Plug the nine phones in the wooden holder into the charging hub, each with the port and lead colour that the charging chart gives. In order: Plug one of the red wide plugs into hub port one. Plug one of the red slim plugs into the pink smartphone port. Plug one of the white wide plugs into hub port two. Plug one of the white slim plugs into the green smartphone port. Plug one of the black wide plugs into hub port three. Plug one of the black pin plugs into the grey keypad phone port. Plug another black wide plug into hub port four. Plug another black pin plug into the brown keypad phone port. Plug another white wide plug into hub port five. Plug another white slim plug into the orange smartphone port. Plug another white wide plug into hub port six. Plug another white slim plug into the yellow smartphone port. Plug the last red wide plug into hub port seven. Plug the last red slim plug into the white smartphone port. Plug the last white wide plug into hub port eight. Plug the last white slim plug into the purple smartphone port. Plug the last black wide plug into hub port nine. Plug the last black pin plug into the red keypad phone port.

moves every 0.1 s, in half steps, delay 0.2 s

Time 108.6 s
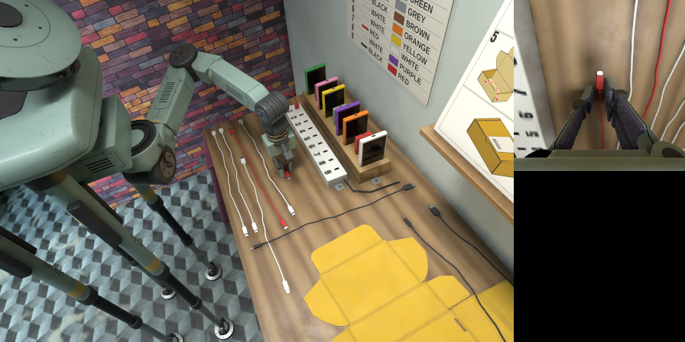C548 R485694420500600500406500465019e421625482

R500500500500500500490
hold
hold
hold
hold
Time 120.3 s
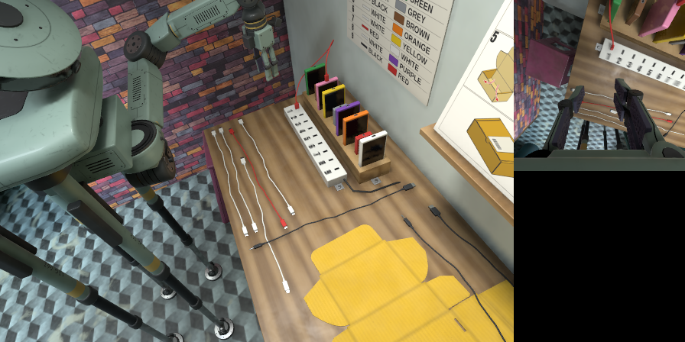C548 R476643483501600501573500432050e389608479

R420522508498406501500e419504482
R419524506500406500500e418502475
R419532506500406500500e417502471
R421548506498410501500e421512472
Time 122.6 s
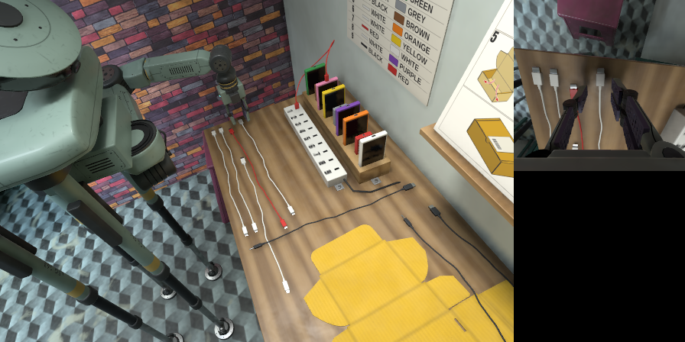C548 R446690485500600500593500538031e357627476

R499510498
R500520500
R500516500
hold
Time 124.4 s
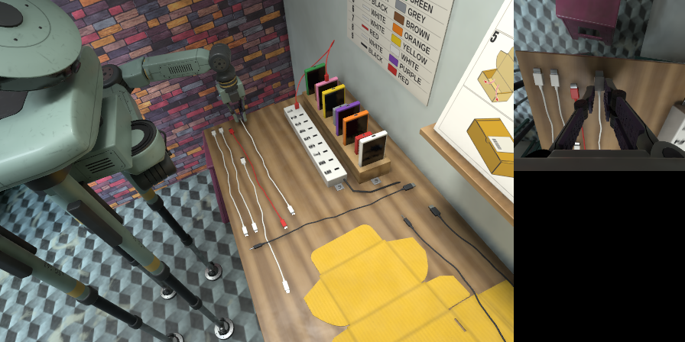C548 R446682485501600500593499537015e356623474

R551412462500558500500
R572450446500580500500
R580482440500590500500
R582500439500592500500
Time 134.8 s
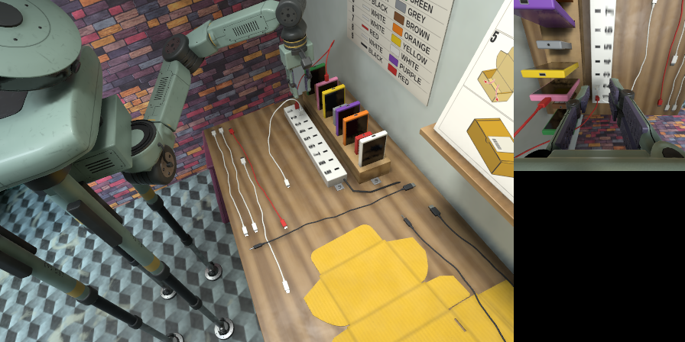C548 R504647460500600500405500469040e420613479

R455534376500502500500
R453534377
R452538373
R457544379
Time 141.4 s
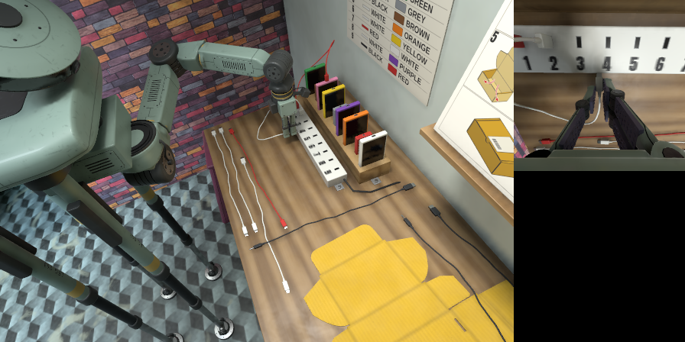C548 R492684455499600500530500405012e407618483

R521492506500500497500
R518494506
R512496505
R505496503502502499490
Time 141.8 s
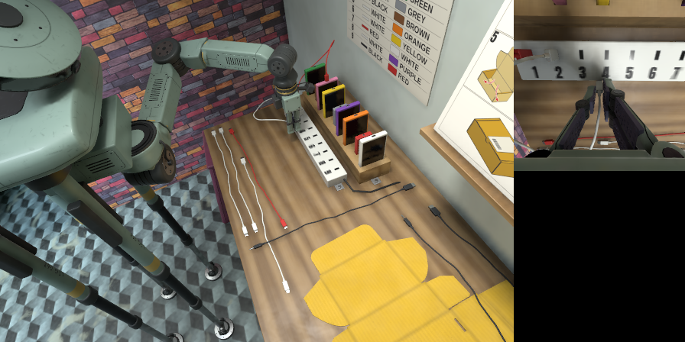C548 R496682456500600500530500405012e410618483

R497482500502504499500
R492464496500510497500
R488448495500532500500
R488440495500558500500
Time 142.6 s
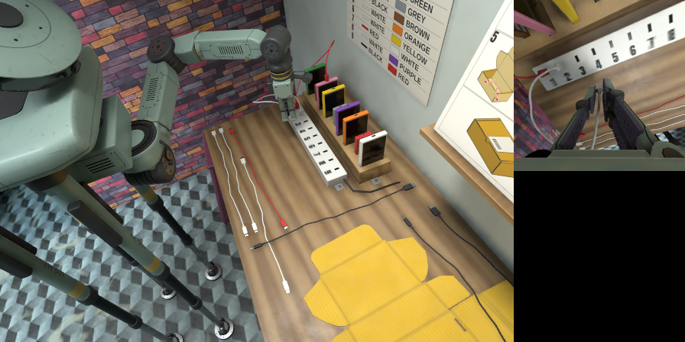C548 R493665455501600500478500402011e407615482

R492432496501588502500
R491430502500588503500
R489428525501586502500e502482493
R491434555501576502500e492474491
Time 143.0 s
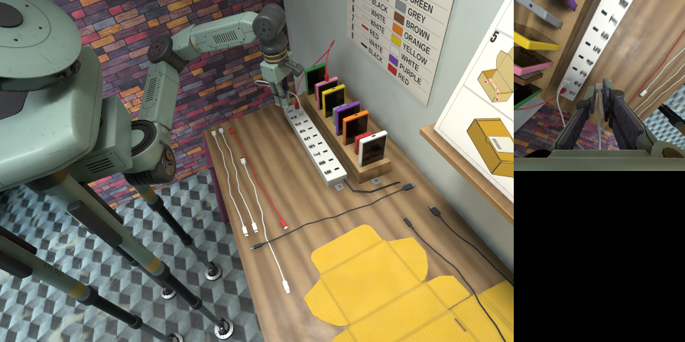C548 R491649455501600500423501436011e409614482

R491446592501552502500
R493466619504524502500e486482493
R494480631e487474490
R495482633506502500500e498478491
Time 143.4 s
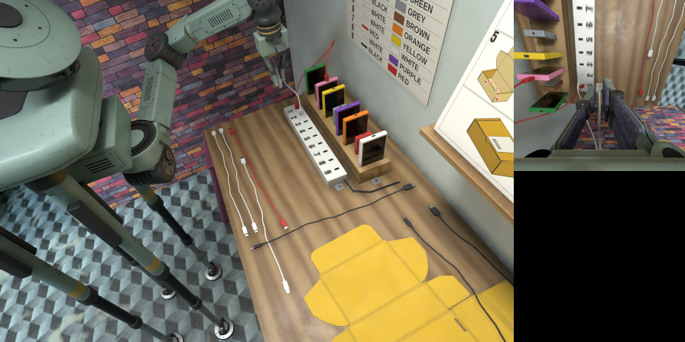C548 R490638472500600500405500469011e406610480

R493482634506500500500
R500484633507500502500
R525490616
R557498588507498502500
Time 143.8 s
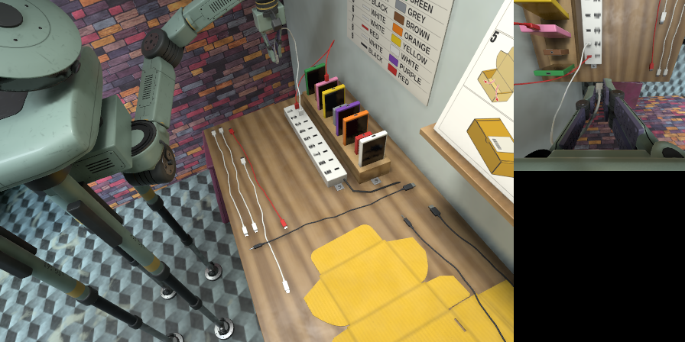C548 R489634500499600502404500470011e409608479

R591510533
R611520482507500499500
R613534457
R597546460
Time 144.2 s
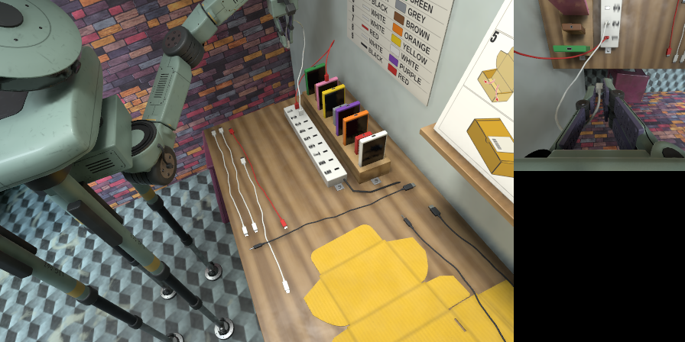C548 R506635508498600504404499470011e430608474

R563552473
R527550488
R506532498
hold
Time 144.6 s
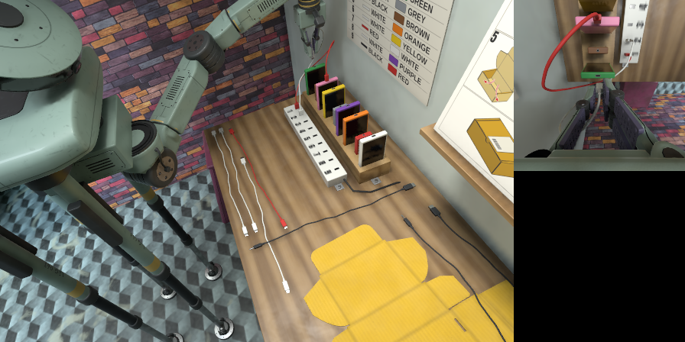C548 R519645502498600506404500470011e439613471

hold
hold
hold
hold
hold
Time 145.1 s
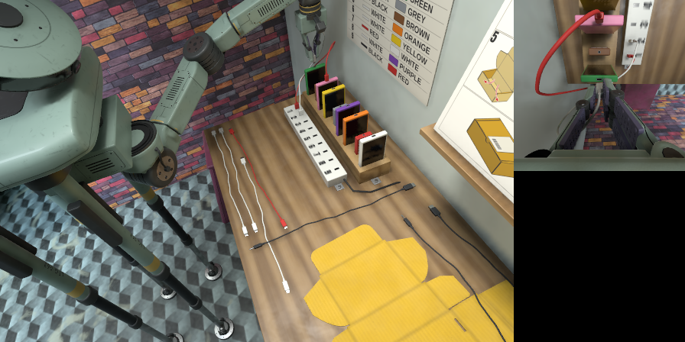C548 R519647502499600506405501470011e439614472

R500502500
R502508499
R502512496
R502512496
R502510499
R500510500
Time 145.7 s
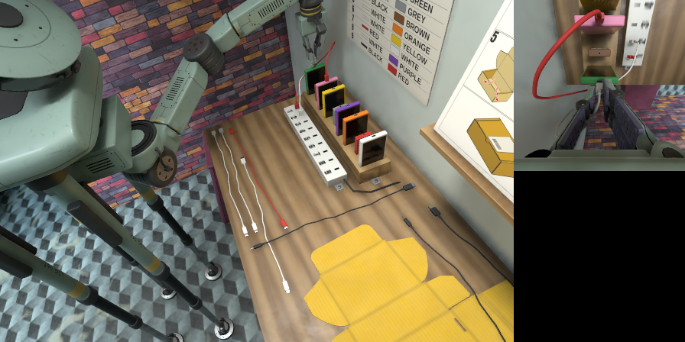C548 R520649501499600506405500470011e438615472

R500512500
R500514500
R500516500500500503500
R500520500
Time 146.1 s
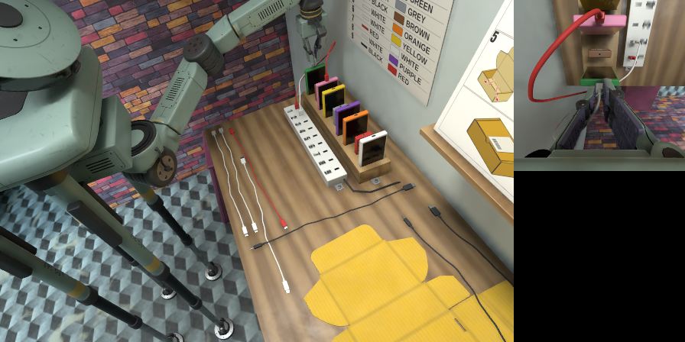C548 R520650501499600506405501470011e438615473

R500520500
R498520501
hold
hold
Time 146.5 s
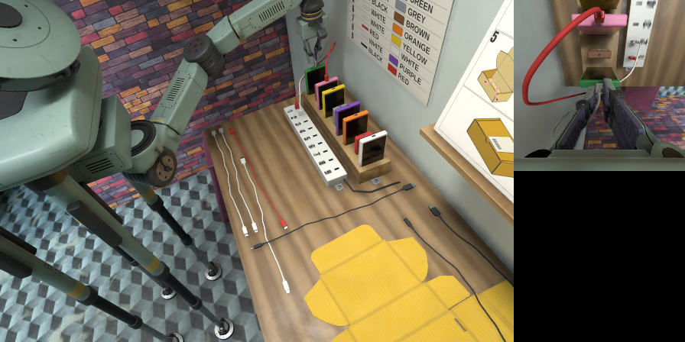C548 R520651501498600506405500470011e438616473

R501508502
R501504502498500501513
R500502500
hold
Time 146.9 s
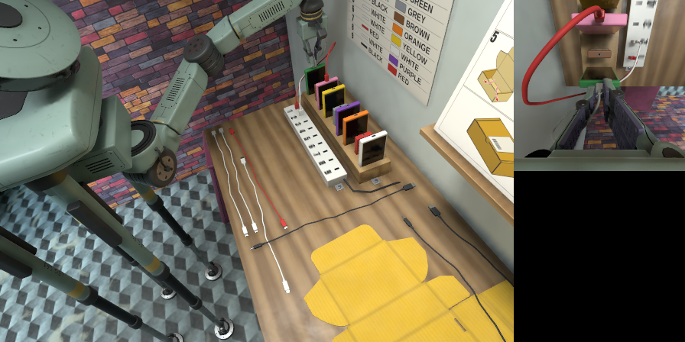C548 R520652501498600506405500470013e438616473

hold
hold
hold
R500470500
R502442490497496500496
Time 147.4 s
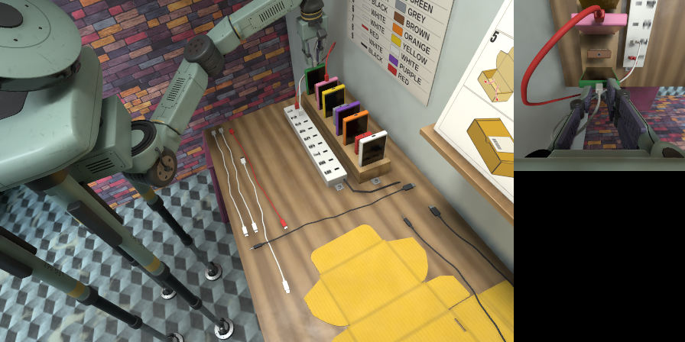C548 R520652501498600505405500470024e438616473

R512432456492484496500
R521444417490470495500
R529466386495460497500
R532488368497452500500
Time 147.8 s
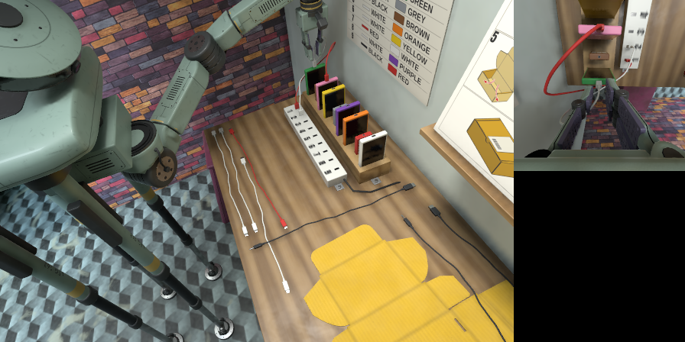C548 R521641495499600501407500463020e441611469

R534500361497450500500
R534500358500448500500
R533500359500448500500
R534502358497448500500
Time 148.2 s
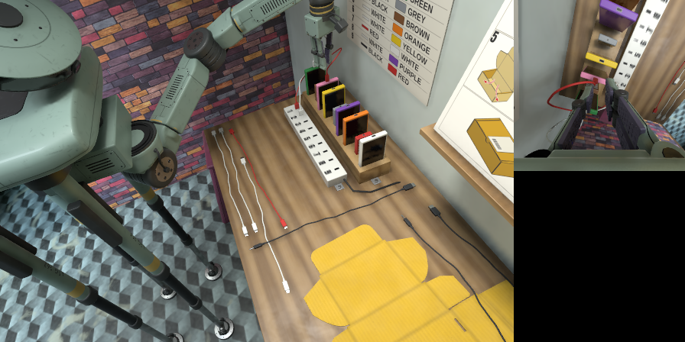C548 R527638468500600500425500434020e443608466

R533502359497448500500
R534502358498448501500
R537506358500446500500
R541516363500446500500
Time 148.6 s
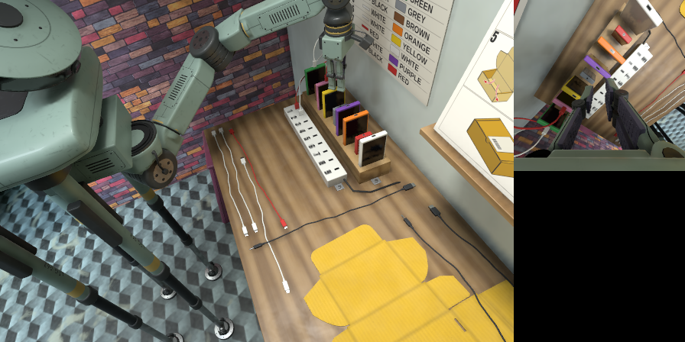C548 R534638438500600500455500411020e452605457

R545530370499446498500
R547546376499446498500
R552564385499448498500
R553578395499452498500
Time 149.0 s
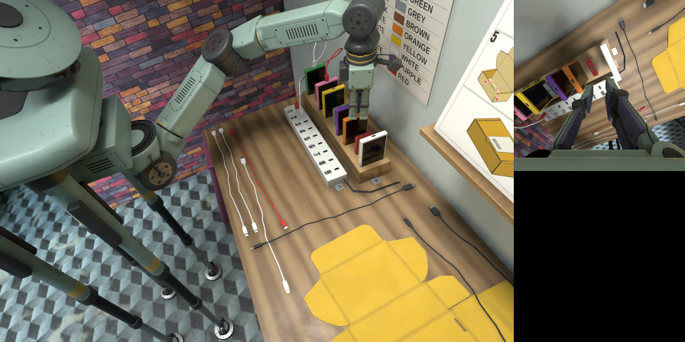C548 R542642410500600500492500400020e464604444

R545594417499460498500
R535610436499468498500
R521618463499480498500
R510618484
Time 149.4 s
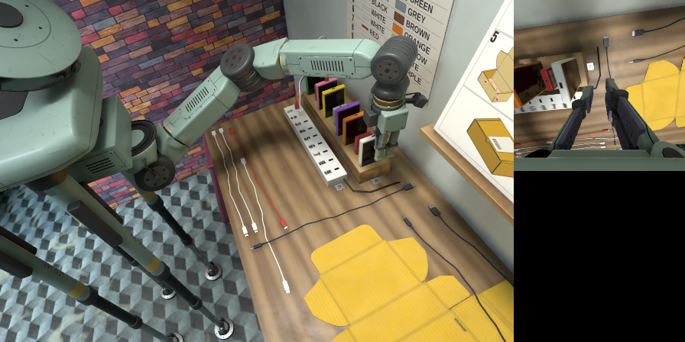C548 R551660389499600500524500403020e475612432

R503598497
R501572502
R500540503500500500500
R500514503
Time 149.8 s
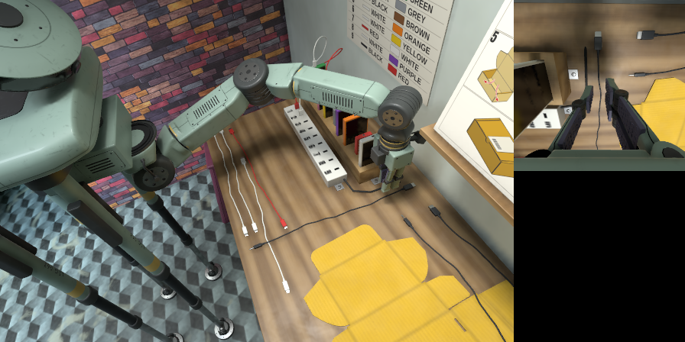C548 R553682385500600499530499405020e477621434

hold
hold
hold
hold
hold
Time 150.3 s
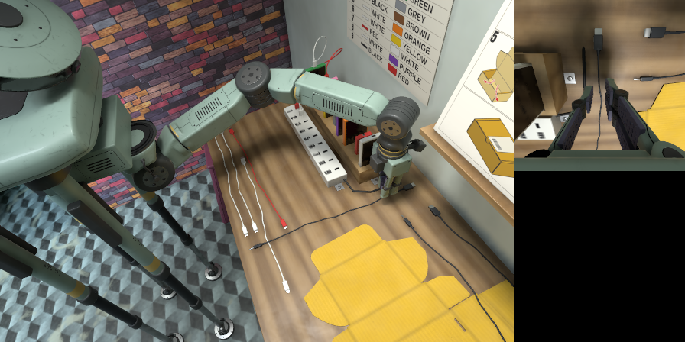C548 R553685385500600499530499405020e477622434

R500520500502500499500
R500542500
R497550500
R498538501
R500522500
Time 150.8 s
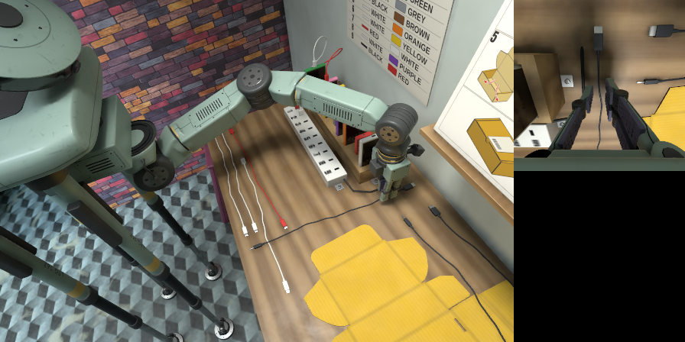C548 R553691385500600500530500405020e478625435

hold
R499502498500500500490
R500504500500500500480
hold
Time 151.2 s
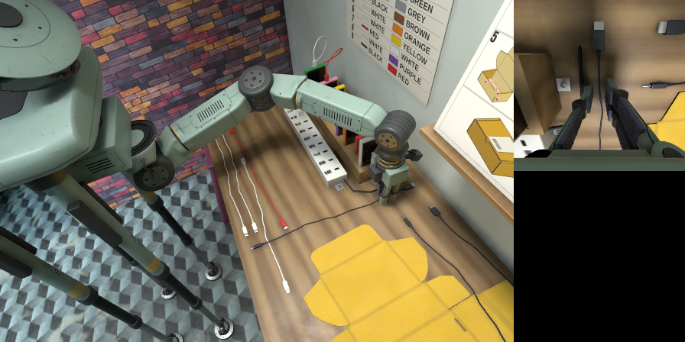C548 R553694385500600500530500405019e478626435

R500502500
hold
hold
hold
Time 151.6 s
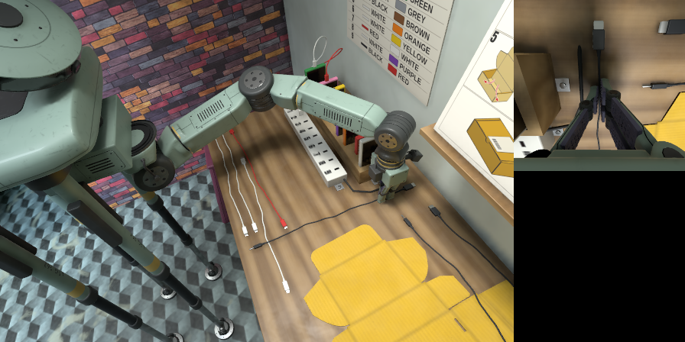C548 R553694385500600500530500405003e478626435

hold
hold
hold
R491494492500484500500
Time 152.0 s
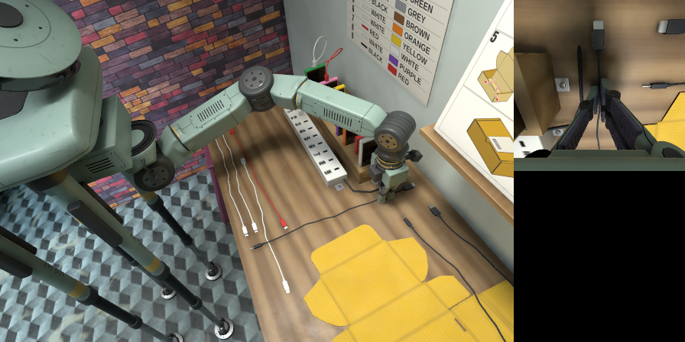C548 R553694385500600500530500405003e478626435

R481488484500468500500
R475482479500458500500
R472484476500456500500
R463492466500462500500
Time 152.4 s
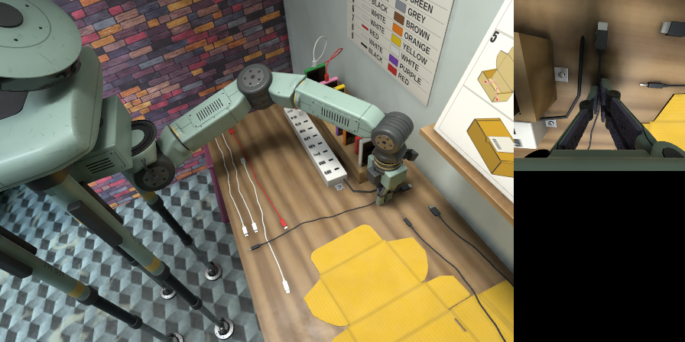C548 R550692383501600500548500412003e477624436

R455502459500472500500
R455512462498486501500
R462514467
R478510480
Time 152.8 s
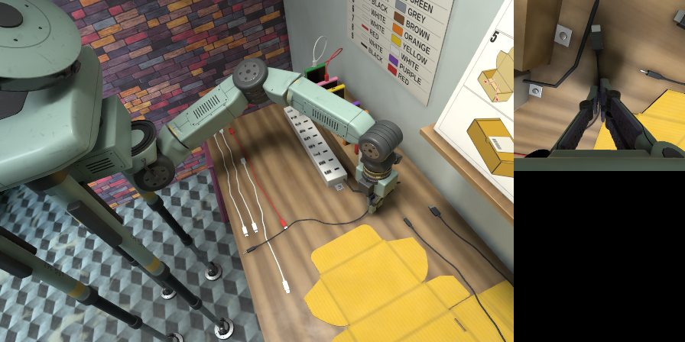C548 R541692375501600500565500424003e476620437

hold
R499500498
hold
R500500500
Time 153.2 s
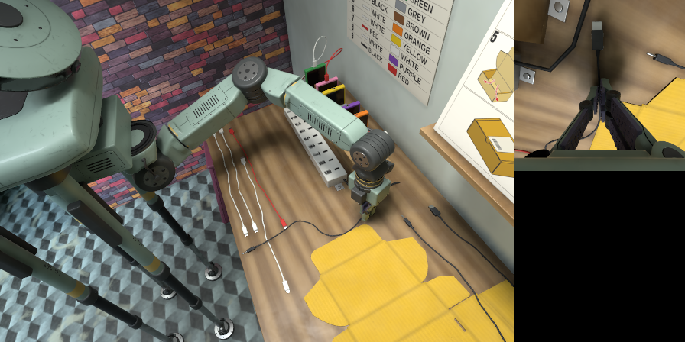C548 R538693373500600500565500424003e475620437

hold
R500500500502500499523
R500500500
R500500500500500500500
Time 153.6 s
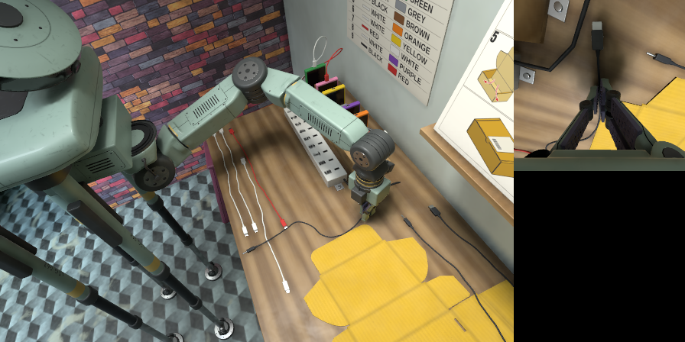C548 R538693373500600500565500424005e475620437

hold
hold
hold
hold
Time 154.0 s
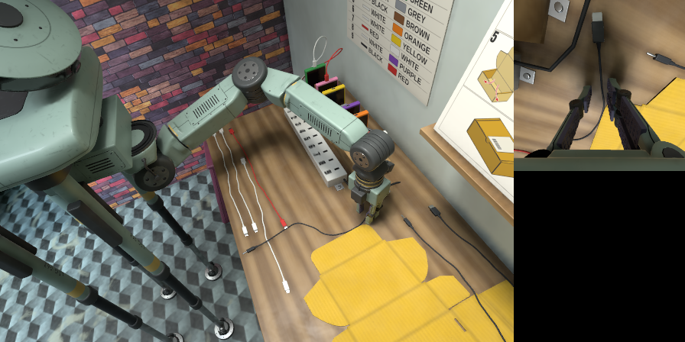C548 R538693373500600500565500424026e475620437

hold
hold
hold
hold
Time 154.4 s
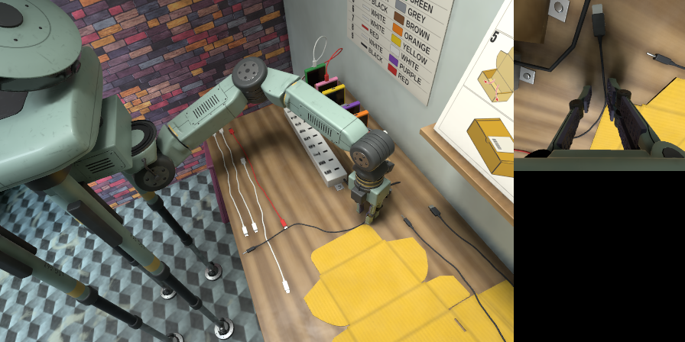C548 R538693373500600500565500424026e475620437

R500476500
R504454505500500500524
R527454522
R549472542
R556490550
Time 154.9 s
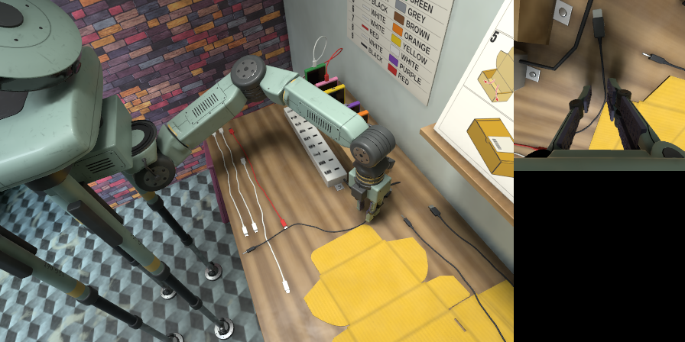C548 R539687373501600500565499424030e475617436

R546498542
R528500526
R511500509
hold
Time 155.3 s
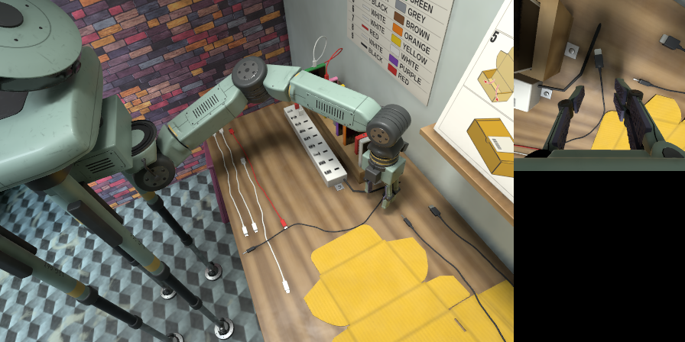C548 R550685383500600500565500424050e476620435

hold
hold
hold
hold
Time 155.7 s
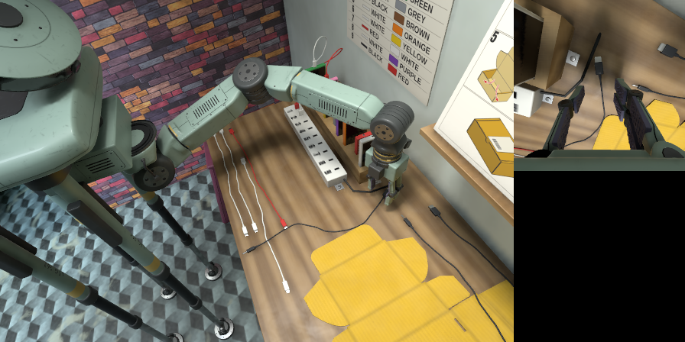C548 R550685383500600500565500424050e476619435

R512518508500490500480
R521536516500480500500
R519546516500482500500
R511538509500488500500
R504524505
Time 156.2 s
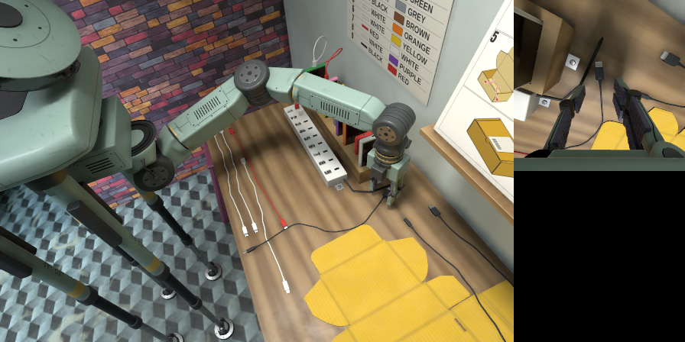C548 R553690385500600500571500430040e477623434

hold
hold
R501500502500500500490
R501500502500500500490
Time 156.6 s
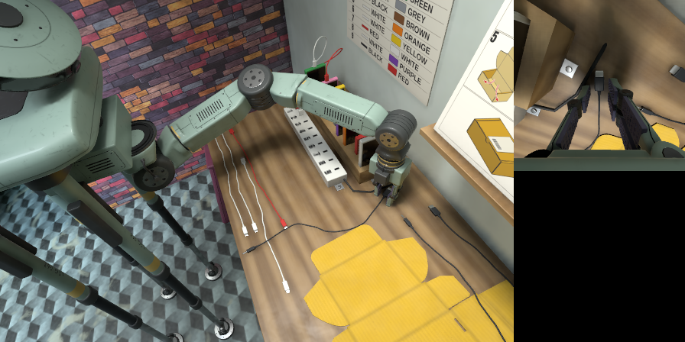C548 R554694386500600500574500433030e478624434

R500500500500500500482
hold
hold
hold
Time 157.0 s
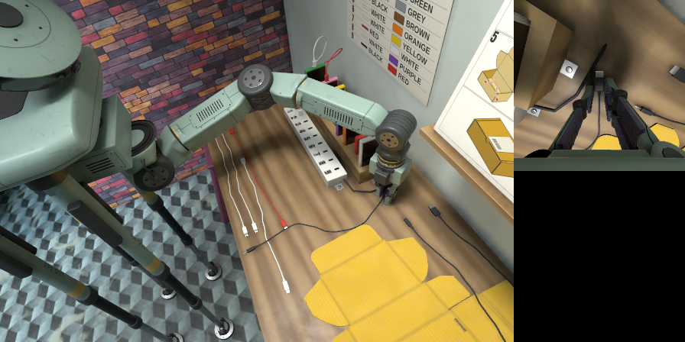C548 R554694386500600500574500433015e478624434

hold
R500500500500500500496
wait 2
R500472500
R497438500499500498500
R489402496497498497500
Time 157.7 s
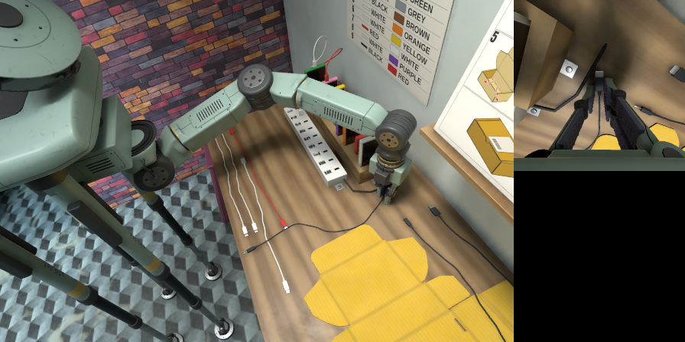C548 R554693386500600500574500433015e478623434

R478380493493496495500
R463368484489494491500e464458535
R449372480486490486500e462482554
R441376477484488485500e459488556
